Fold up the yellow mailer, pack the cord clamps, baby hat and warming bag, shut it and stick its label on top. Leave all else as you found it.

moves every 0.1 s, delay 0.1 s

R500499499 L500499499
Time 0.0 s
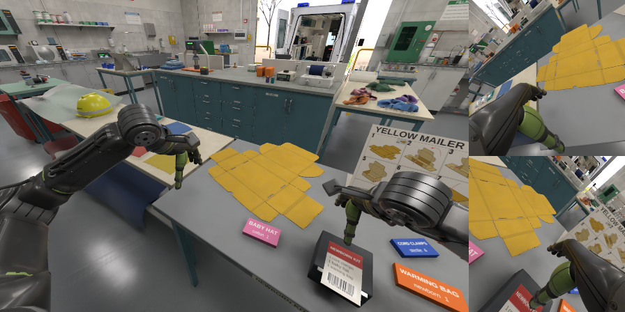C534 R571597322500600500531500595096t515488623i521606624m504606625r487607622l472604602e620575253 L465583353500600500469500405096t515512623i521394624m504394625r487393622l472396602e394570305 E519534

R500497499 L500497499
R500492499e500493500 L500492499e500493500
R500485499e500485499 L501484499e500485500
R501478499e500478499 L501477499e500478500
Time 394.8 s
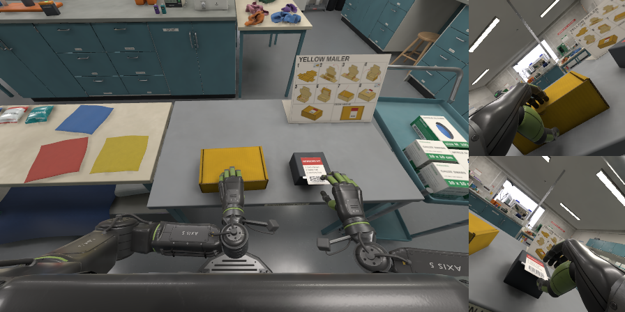C553 R574628315499569572500428569035t515522624i521572625m504572626r487572622l472574610e631566245 L500641322497580560504560420061t515489624i521414625m504412625r488417622l472414610e426617273 E500554

Li500504501m500506501
Li500504500
R499501500501500499500t500501500i500499500m500499500r500499500l500499500 L499501500i500504500m500507500
R500508502506500499500 L499489498498500500500e501497505
R500515503512500500500 L498476498497501501500i500504500m500507500e500495509
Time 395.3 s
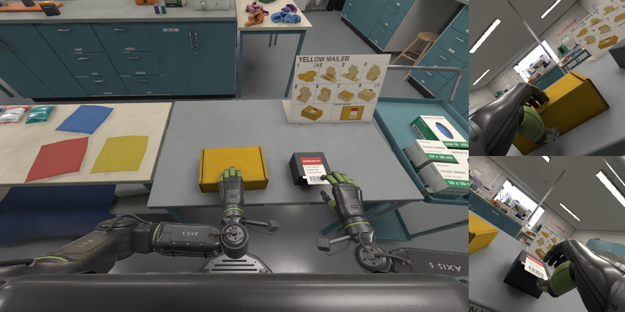C553 R574628315500568573499427568034t515522624i521571625m504571626r487572622l472573610e630568246 L500640322497580560504560420059t515489624i521415626m504414626r488417622l472414610e426616274 E500554

R499516504514500500500t501505499i500497499m500498499r500499500 L496470502496504501500e493491511
R498514504512500500500t501500500i500499500m500499500 L492474505494508502500i500500499m500499499e484487513
R498507507507500500500t500504500i500498500m500499500 L488478509493512503500i500499499
R498503509t500499500i500501500 L486481512491515503500m500498500
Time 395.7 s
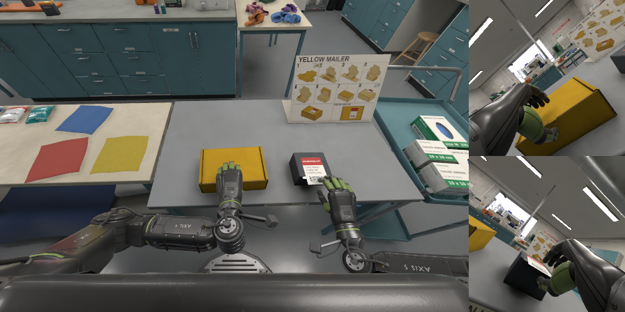C554 R574635317499554584500416554030t515524624i521569625m504570625r487570622l472573610e626578249 L498630323499584554496554416055t515489624i521419625m504419625r488417622l472414610e419611279 E500554

R499499511 L485482513490516504500i500499500
R499499511t500498500 L485483513489516504500
R500499511m500501500 L486484513489516504500
R500499509 L486484513490516504500e471465513
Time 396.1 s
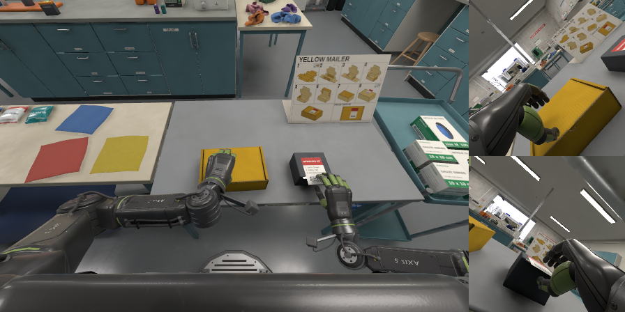C554 R574635322499553585500415553031t515524624i521570625m504569625r487570622l472573610e626579250 L492623328505592539473539412056t515489624i521417625m504417625r488417622l472414610e406599285 E500554

R499498505 L486485512490516503500e472463511
L486486512491515503500t500499500i500501500r500502500l500502500
L485489511493515502500t500494500i500503500m500502500
L485493511495516500500t500495500i500505500m500505500r500504500l500503499
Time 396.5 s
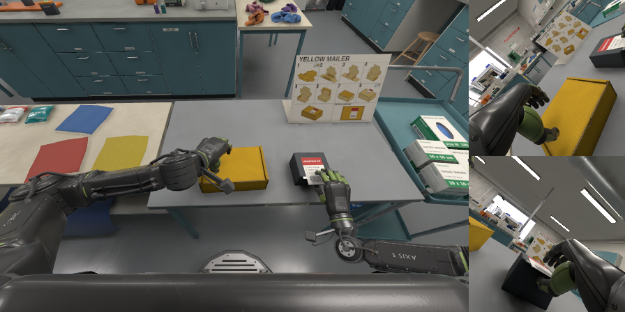C554 R574635324499553585500415553031t515524624i521570625m504570625r487570622l472573610e626579251 L487617334507596525452526416056t515488624i521418625m504417625r488418622l472416610e395584287 E500554

L486498511497516499500t500495500i500505500m500505500r500505500l500503499
L486501512498516498500t500496500i500506500m500510500r500510500l500508500
L485504511500516497500t500496500m500505500r500505500l500506500
L485505511502516495500t500491500i500509500m500509500r500509500l500511500
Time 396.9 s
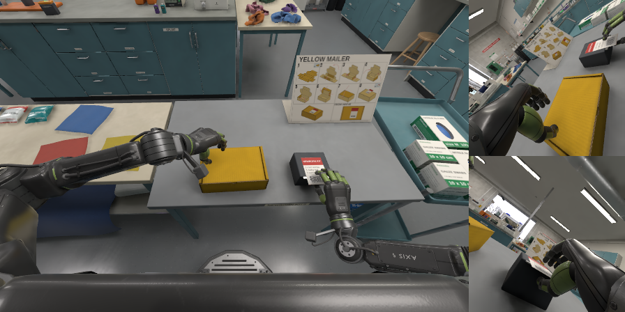C554 R574635324499553585500415553031t515524624i521570625m504570625r487570622l472573610e626579251 L481616339514597519434523429042t515482624i521425625m504426625r488426622l472422609e386576284 E500554

L486507510502516495500t500490500i500510500m500505500r500505500l500505500
L486506511502516495500t500490500i500509500m500510500r500510500l500509500
L486506511502515495500t500491500i500504500m500505500r500505500l500505500
L487505511502514496500t500497500i500504500m500506500r500506500l500505500
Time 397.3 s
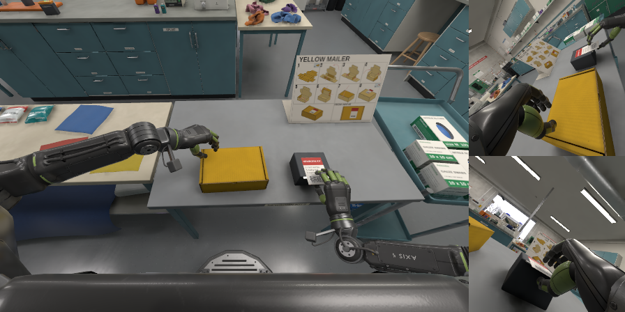C554 R574635324499553585500415553031t515524624i521570625m504570625r487570622l472573610e626579251 L475619344525595517421530447021t515471624i521435625m504435626r488435622l472432609e382569282 E500554

L487505510502514496500t500497500i500504500m500506500r500505500l500505500
L488505510502515495500t500496500i500504500r500505500l500505500
L491503507502512496500i500505500m500506500r500506500l500505500
Lt500495500i500505500m500506500r500506500l500505500
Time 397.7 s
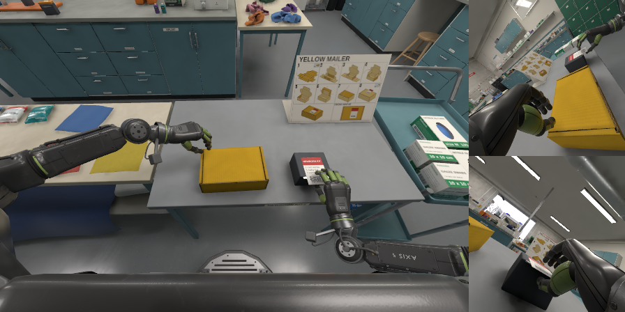C554 R574635324499553585500415553031t515524624i521570625m504570625r487570622l472573610e626579251 L470622349533593514414536464010t515466624i521440625m504442626r488441622l472438609e383573281 E500554

Lt500495500i500505500m500506500r500506500l500505500
Lt500495500i500505500m500505499r500505500l500505500
Lt500495500i500505500l500505500
Lt500498499i500501499
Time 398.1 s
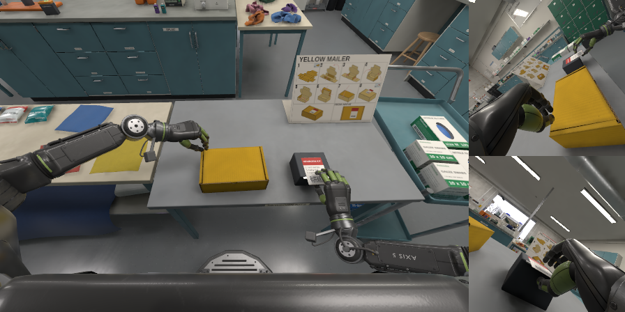C554 R574635324499553585500415553031t515524624i521570625m504570625r487570622l472573610e626579251 L469622349534593514413537466000t515460625i521446626m504449625r488448622l472445609e384573281 E500554

R500499501i500501500r500498500l500497500 Lt500491497i500505498m500503499
R500499504t500506499i500498500m500498499e499499506 Lt501484494i499508497m500504498
R500498507t500499500i501500500m500499500 Lt502480492i499511496m500505498
Rt500507499i500497500m500498500 Lt501491497i499506498m500502499
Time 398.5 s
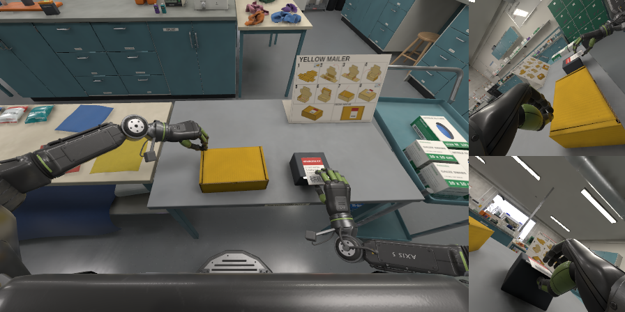C554 R574635325499553585500415553028t515526624i521570625m504569625r487569622l472570610e626578252 L469622349534593514413537466000t515456623i521447625m504451625r488449622l472447609e384573281 E500554

Rt500499500i500501500m500501500 Lt501500500i500502499m501500500
Rt500507499i500496500m500498500r500498500l500498500
R499499499501500500500t500498501i500499500m500499500 Lt500499499
Rt500504500i500497500m500498500 Lm500501500
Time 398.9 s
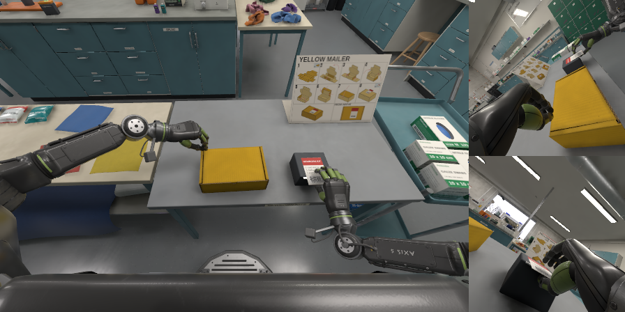C554 R574635326499553585500415553023t515530623i521568625m504568625r487567622l472569610e626579252 L470622349534593514413537466000t515457624i521447625m505450625r488449622l472447609e384573281 E500554

Rt500498501i500501500m500500501
Rt501507498i500496499m500498499
Rt500499500i500499500m500499500
Rt500506498i500497499m500498499r500497500l500497500
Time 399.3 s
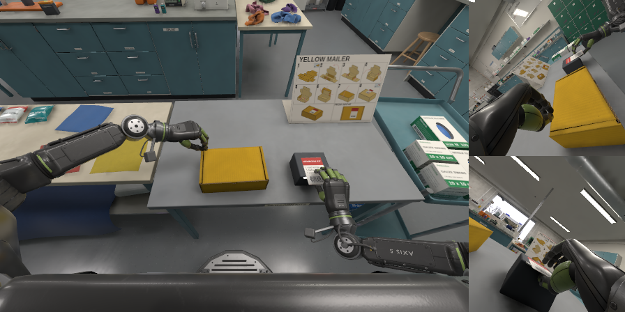C554 R574635326499553585500415553019t516532623i521565625m504567625r487567622l472568610e626579252 L469622349534593514413537466000t515458623i521447625m504450625r488449622l472447609e384573281 E500554

R500498499t501511497i500495499m500497499r500496500l500496500
R500498498t501516495i500492498m500496499r500496500
Rt501513496i500495499
R499497499t501512496
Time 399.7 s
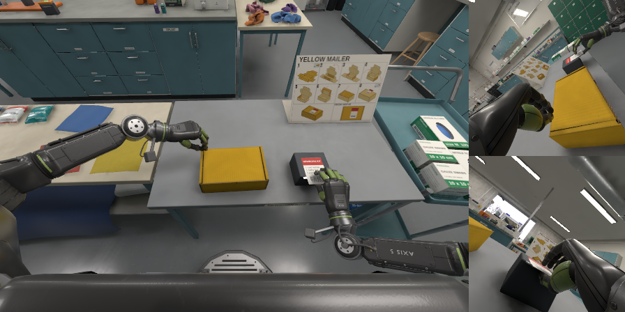C554 R574635325499553585500415553010t516536622i521559623m504563624r487562622l472565610e626579252 L469622349534593514413537466000t515458623i521447625m504450625r488449622l472447609e383573281 E500554

R499496499t500503499i500503501m500501500
Rt500497502i500504502m500501501r500498500l500498500
R500498500t500497502i500503501l500497500
Rt500500501i500499500m500499500r500498500
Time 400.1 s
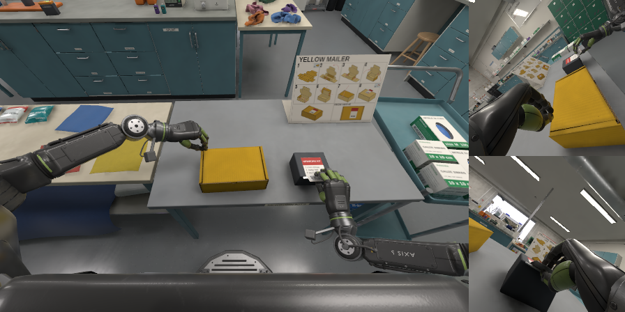C554 R574634325499553585500415553009t515538622i521561624m504563624r487561622l472563610e626578252 L469622349534593514413537466000t515458623i521447625m504450625r488449622l472447609e384573282 E500554

R500499499t500500501i500499500r500498500l500498500
R500499499m500499500
R500499499t500501500i500499500m500499500l500498500
Rm500498500r500499500
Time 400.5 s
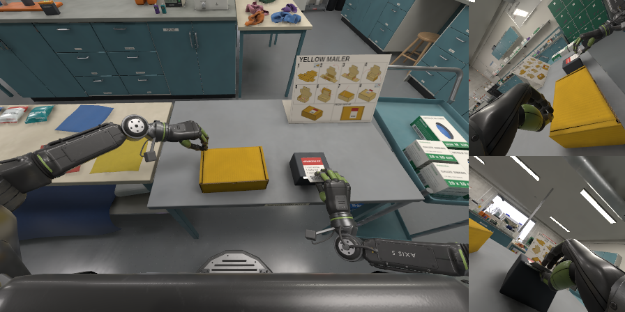C554 R574634325499553585500415553008t515538623i521560625m504562624r487559622l473561610e626578252 L470622349534593514413537466000t515458623i521447625m504450625r488449622l472447609e384573282 E500554

Rr500499500
Rt500502499i500498500r500499500
Rt500504499m500499500r500499500l500499500
Rt500505499i500497500m500499500r500499500
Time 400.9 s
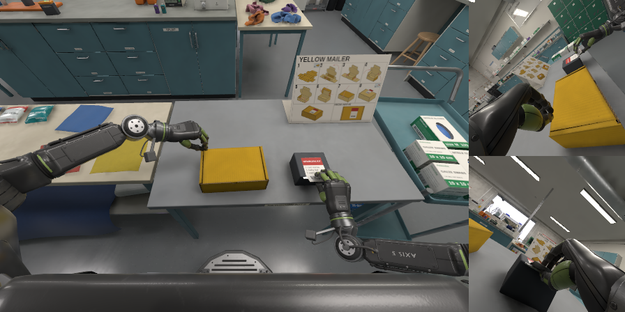C554 R574634325499553585500415553005t516540622i521559624m504560624r487558622l473560610e626578252 L470622349534593514413537466000t515458623i521447625m504450625r488449622l472447609e384573281 E500554

Rt500505499i500497499m500498500r500499500
Rt501506498i500497499r500499500l500499500
Rt501507498i500498499m500498500
R500498500500500500500t501508497i500498499
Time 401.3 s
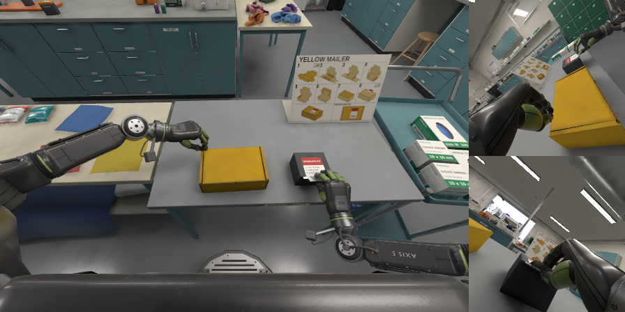C554 R574634325499553585500415553001t516541622i521556624m504559624r487556622l473558610e626578252 L469622349534593514413537466000t515458623i521447625m504450625r488449622l472447609e384573281 E500554

R500497499499500500500t501509497i500497499m500499499
R500496499499500500500t501509496m500499499
R499495498498500500500t501510496i500496499
R499495497498500500500t501512495m500499500
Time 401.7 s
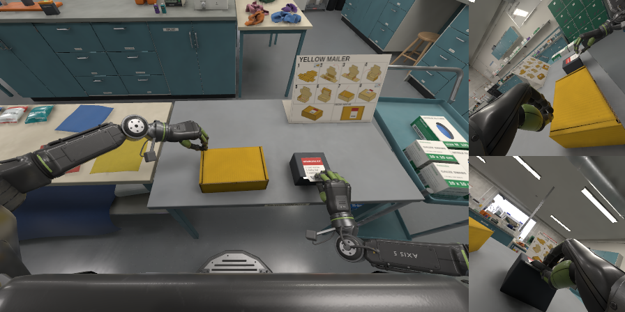C554 R574634324499555584500416555000t516541622i521555624m504557623r487556622l473558610e627577251 L469622349534593514413537466000t515458623i521447625m504450625r488449622l472447609e384573281 E500554

R499495497t501511496
R500498498499500500500t501511496i499494498m500497499r500498500l500498500
R500499499499500500500i499492497m500496498
R500499499499500500500t501511496i499491497m500495499r500498500
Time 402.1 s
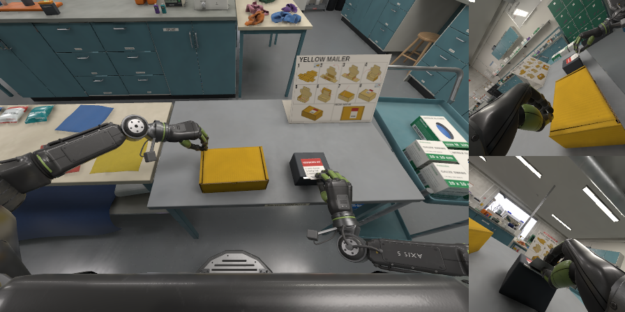C554 R574633324499556583500417556000t516545622i521556624m504557624r487556622l473557610e627576251 L469622349534593514413537466000t515458623i521447625m504450625r488449622l472447609e384573281 E500554

Rr501496498
R500498499499500500500t501512495l500499500
Ri500490496m500495498l500498500
Rt501513494r500498499
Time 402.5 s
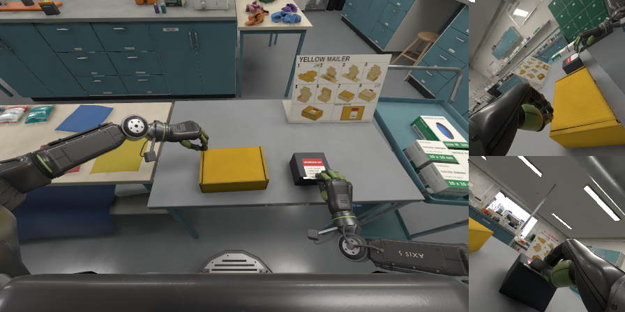C554 R574632324499557582500418557000t516545622i521555624m504556624r488554621l473556610e628575251 L469622349534593514413537466000t515458623i521447625m504450625r488449622l472447609e384573281 E500554

Rr500499500
Rm501496498
hold
hold
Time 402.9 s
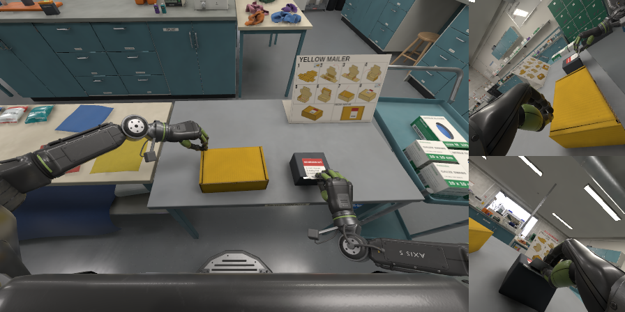C554 R574632324499557582500418557000t516545622i522555624m504555624r488554622l473554610e628575251 L470622349534593514413537466000t515458623i521447625m504450625r488449622l472447609e384573281 E500554

hold
R500499498
hold
hold
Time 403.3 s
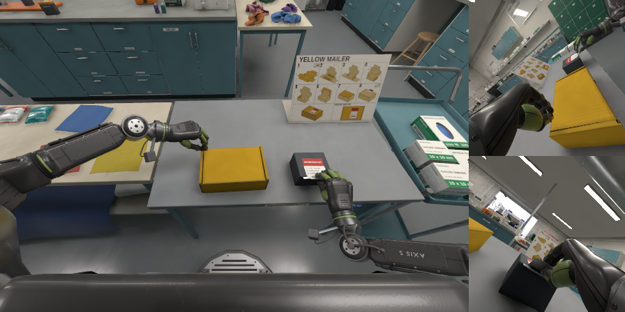C554 R574632324499557582500418557000t516545622i522555624m504556624r488554622l473554610e628575251 L470622349534593514413537466000t515458623i521447625m504450625r488449622l472447609e384573281 E500554

R500492503496500500500
R500484508492500500500
R500478511491500500500m500495498r500498499
R499476512492500500500
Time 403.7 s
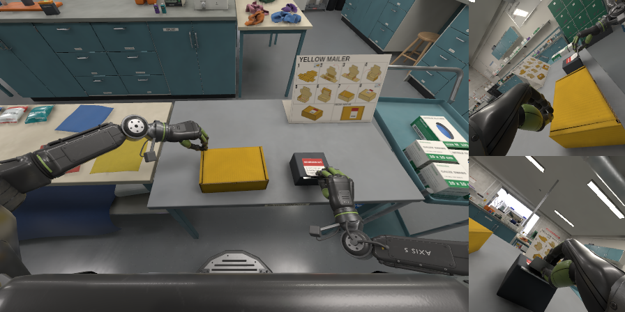C554 R574629326500564577500423564000t516545622i522555624m504556624r488553621l473554610e630569250 L470622349534593514413537466000t515458623i521447625m504450625r488449622l472447609e384573281 E500554

R499474513492499500500
R499473512493499500500
R499473511495500500500
R499473510497500500500
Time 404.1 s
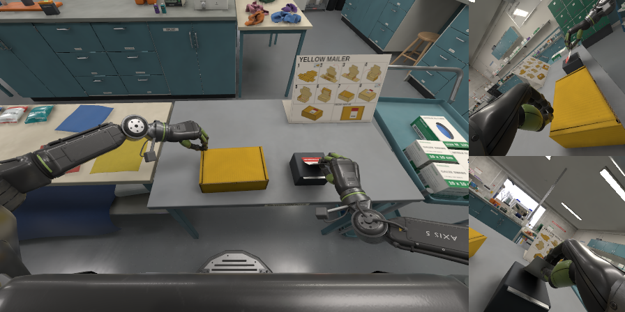C554 R574619331499572569500431572000t516545622i522555624m504556624r488552621l473554610e632562248 L469622349534593514413537466000t515458623i521447625m504450625r488449622l472447609e384573281 E500554

R499474509
R500476509499500500500
R500485505499500500500t501512495
R500493501
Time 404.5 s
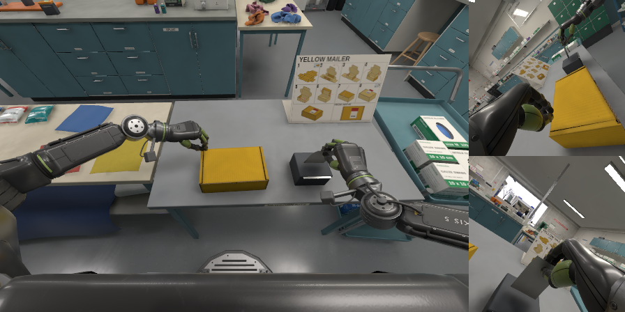C554 R574609336499574567500433574000t516545622i522555624m504556624r488552621l473554610e632558247 L470622349534593514413537466000t515458623i521447625m504450625r488449622l472447609e384573281 E500554

hold
hold
R476499502502499500500
R453499504504498500500
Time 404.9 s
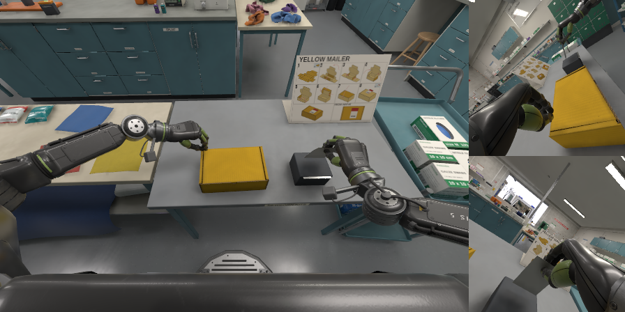C554 R574608336500574567500433574000t516545622i522555624m504555624r488552621l473554610e632560249 L469622349534593514413537466000t515458623i521447625m504450625r488449622l472447609e383573281 E500554

R442499506504498500500e480543544
R443498506504499500500e474542545
R443497505505499500500e468542543
R444498504505498500500e463541539
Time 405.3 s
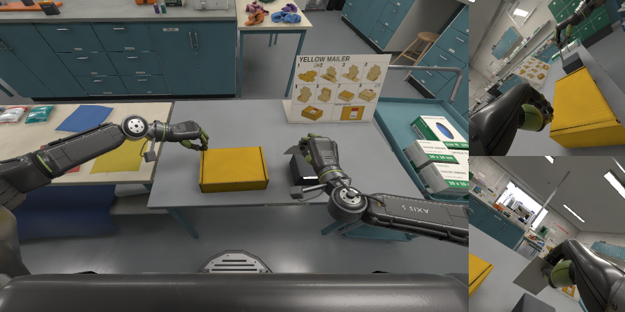C554 R550608339498570571498429570000t516545622i522555624m504555624r488552621l473554610e621579267 L470622349534593514413537466000t515458623i521447625m504450625r488449622l472447609e384573281 E500554

R445498505505498500500e459536537
R445497506505498500500
R445497506505498500500 L500498499
R445499505504499500500e450526527
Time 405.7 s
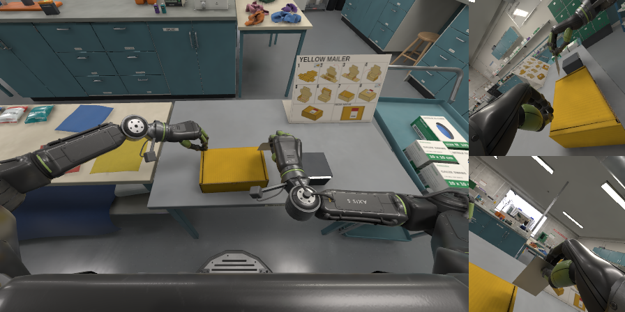C554 R526607342496565576497424565000t516545622i522555624m504555624r488552621l473554610e602593281 L470622349534593514413537466000t515458623i521447625m504450625r488449622l472447609e384573281 E500554

R449500503504499500500e452520523
R455502501504499500500t501511496i498490496m500494497e457516517
R461505500504499500500e462514510
R468507498503499501500e468511506
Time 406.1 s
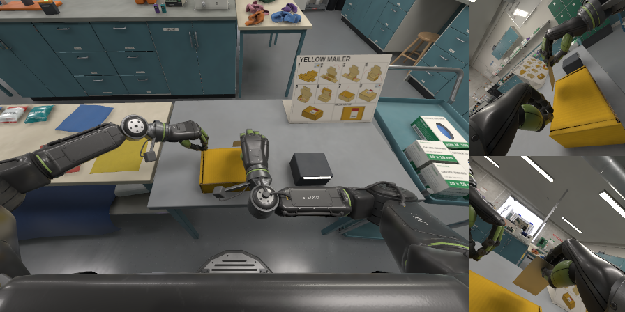C554 R505608344495561579496420560000t516545622i521555624m504555624r488552621l473554610e583601289 L470622349534593514413537466000t515458623i521447625m504450625r488449622l472447609e384573281 E500554

R482504498
R495501499501500500500t501512495i500488495
R501499499
hold
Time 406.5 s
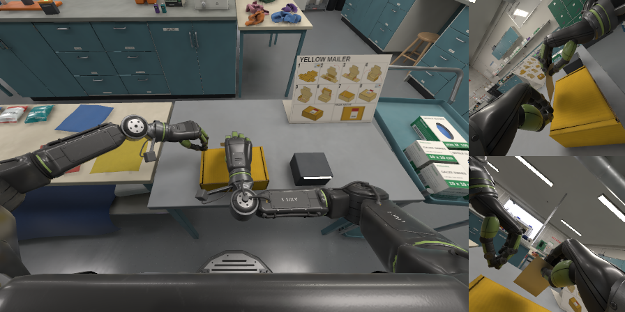C554 R498610344495559581496419558000t516545622i520555624m504555624r488552621l473554610e579603290 L470622349534593514413537466000t515458623i521447625m504450625r488449622l472447609e384573281 E500554

hold
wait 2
R502499500
hold
R502499499
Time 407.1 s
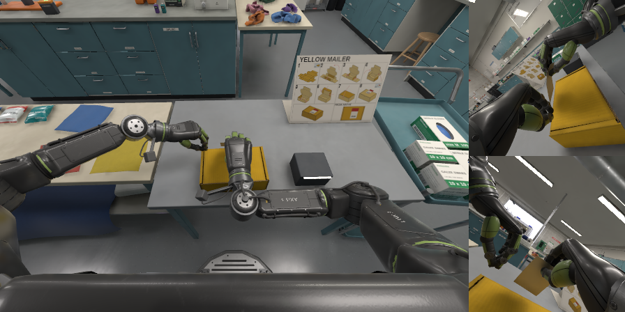C554 R498610344495559581496419558000t516545622i520555624m504555624r488552621l473554610e579603290 L470622349534593514413537466000t515458623i521447625m504450625r488449622l472447609e384573281 E500554

hold
hold
R503506498
R504512497500499500500
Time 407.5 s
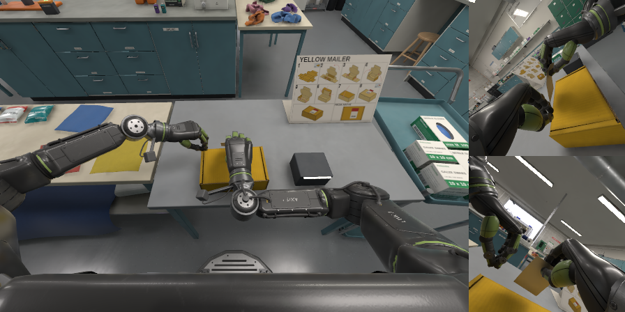C554 R499611344495559581496419558000t516545622i520555624m504555624r488552621l473554610e579603289 L470622349534593514413537466000t515458623i521447625m504450625r488449622l472447609e384573281 E500554

R505515495
R505514493499499501500
R504513489
R503513486499500500500
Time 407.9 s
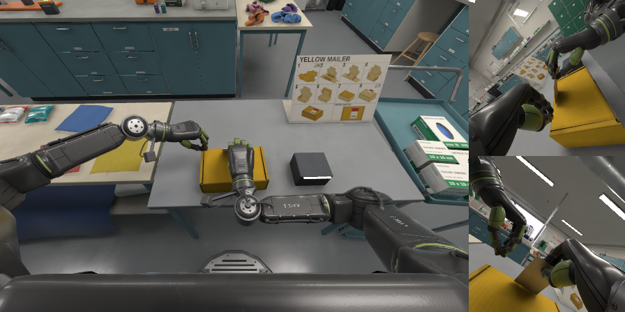C554 R500618341493559580496419559000t516545622i520555624m504555624r488552621l473554610e581605286 L470622349534593514413537466000t515458623i521447625m504450625r488449622l472447609e384573281 E500554

R502514485498500499500
R502514486497500500500e501503495 L503499499
R502514488497500500500 L516501500
R502513491497500500500 L530503502
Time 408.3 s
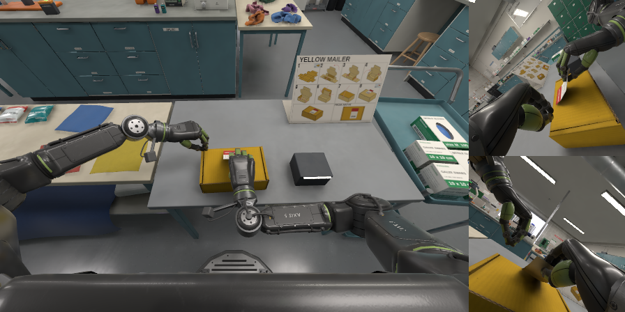C554 R501624335494562578495422562000t516545622i520555624m504555624r488552621l473554610e582607283 L472623349534593514413537466000t515458623i521447625m504451625r488449622l472447609e385573282 E500554

R501511493497500500500 L538505503
R501509495498500500500 L538505503500499500500
R501508496498500500500 L536507502
R501507496 L533510502
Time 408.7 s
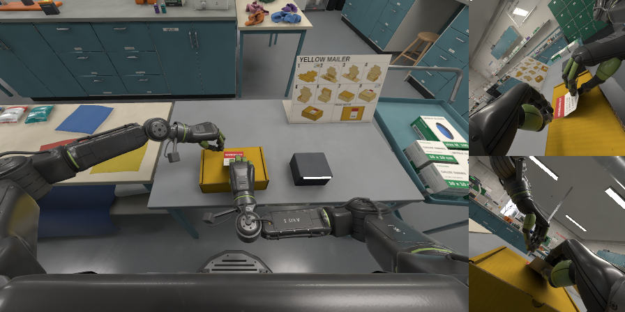C554 R501629333494565576495424565000t516545622i520555624m504555624r488552621l473554610e581609281 L487626351534593513414537466000t515458623i521447625m504450625r488449622l472447609e394576291 E500554

R501504497499500500500 L531512501e521504516
L527513500
L518512500
L509512499
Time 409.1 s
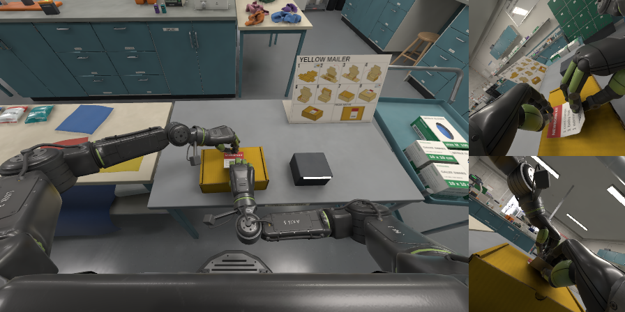C554 R501630332494566575495425565000t516544622i520555624m504555624r488552621l473554610e581609280 L498631352535593514414537466000t515458623i521447625m504450625r488449622l472447609e402578296 E500554

Rt500511495 L503512499
R500499499 L501511499t500497500
L500511498t501492498i499507498m500502499
Lt502486494i499512496m500505497
